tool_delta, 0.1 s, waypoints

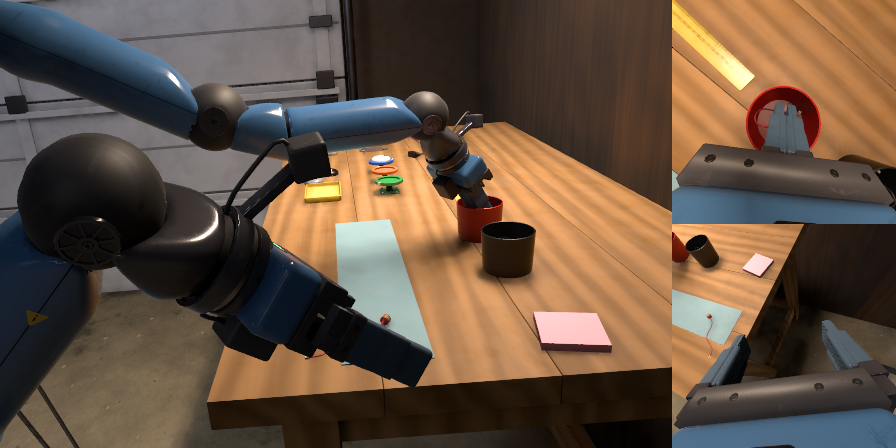R 8 226 384, 67 64 38, 50 0 -87, 94. L 234 329 954, 48 82 30, 53 0 -85, 3. Camera 377, -3 33 94, 100 8 0

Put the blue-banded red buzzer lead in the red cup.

R500500499500500500500 L498499504500500500510
